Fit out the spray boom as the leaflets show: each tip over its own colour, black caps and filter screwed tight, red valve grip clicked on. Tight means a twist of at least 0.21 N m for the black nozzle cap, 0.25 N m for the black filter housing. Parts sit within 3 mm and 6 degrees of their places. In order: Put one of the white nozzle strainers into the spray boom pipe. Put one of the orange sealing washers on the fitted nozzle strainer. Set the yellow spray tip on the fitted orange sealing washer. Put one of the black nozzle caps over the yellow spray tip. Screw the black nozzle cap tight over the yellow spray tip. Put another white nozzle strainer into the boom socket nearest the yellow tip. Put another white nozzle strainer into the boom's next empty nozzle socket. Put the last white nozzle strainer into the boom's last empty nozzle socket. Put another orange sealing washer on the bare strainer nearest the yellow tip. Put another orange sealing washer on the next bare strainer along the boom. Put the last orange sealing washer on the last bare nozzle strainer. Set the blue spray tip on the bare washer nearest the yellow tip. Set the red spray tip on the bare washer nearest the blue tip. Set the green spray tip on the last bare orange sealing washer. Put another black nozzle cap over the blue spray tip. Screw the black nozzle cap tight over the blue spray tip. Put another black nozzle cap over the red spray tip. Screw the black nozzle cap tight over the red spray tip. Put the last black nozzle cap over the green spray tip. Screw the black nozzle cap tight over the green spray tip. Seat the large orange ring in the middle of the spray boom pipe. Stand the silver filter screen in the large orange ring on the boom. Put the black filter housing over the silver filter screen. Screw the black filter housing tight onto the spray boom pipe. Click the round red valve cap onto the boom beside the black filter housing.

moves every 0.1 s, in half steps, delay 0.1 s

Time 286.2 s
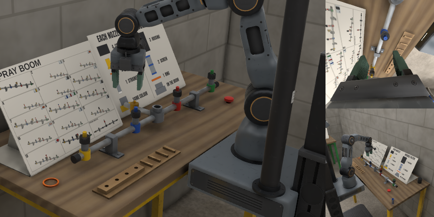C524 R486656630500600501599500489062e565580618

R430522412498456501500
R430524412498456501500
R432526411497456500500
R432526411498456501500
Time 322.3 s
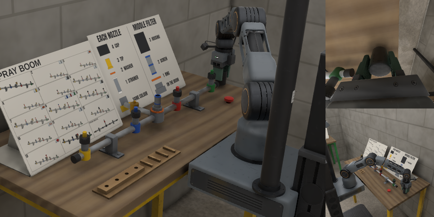C524 R574691760500600500559500581043e581614681

R414464455
R411468452
R410470451
R412472449499500498500
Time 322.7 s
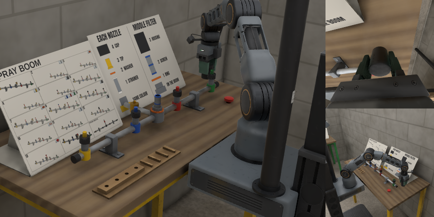C524 R557683752500600500559500581043e574606674

R416472443
R423472435500500500500
R432472427
R438472422
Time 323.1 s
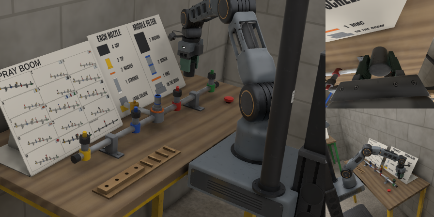C524 R538677739500600500559500581043e568599665

R445474415
R453476409
R463478402
R471480401
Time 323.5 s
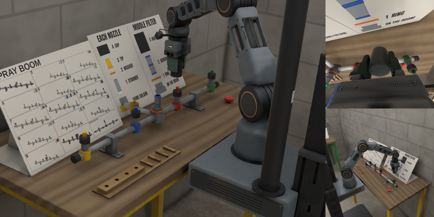C524 R526672720500600500559499581043e566590653

R474480399
R475480400
R475480403
R475480400
